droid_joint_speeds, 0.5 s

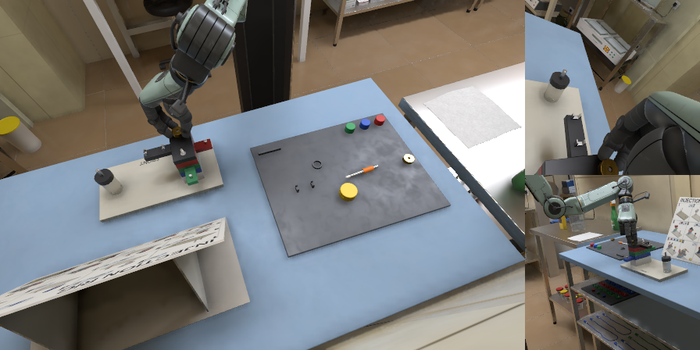R joints -9 18 86 -38 -113 97, 571 -48 135, 0 0 -100, -18 -98 0, 18, tips 18 37 149, 32 74 151, 8 74 150, -14 52 68. Torso joints 839. Base. Camera 936 246 600, -51 -14 -85, -20 98 -4

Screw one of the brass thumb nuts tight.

[0.03, -0.34, 0.46, 0.06, 0.57, -0.96, 0.73, 0.002, -0.009, -0.001, -0.001, 0.014, -0.001, 0.002, 0.018, -0.002, 0.000, -0.007, 0.019, 0.000, 0.000, 0.000, 0.000]
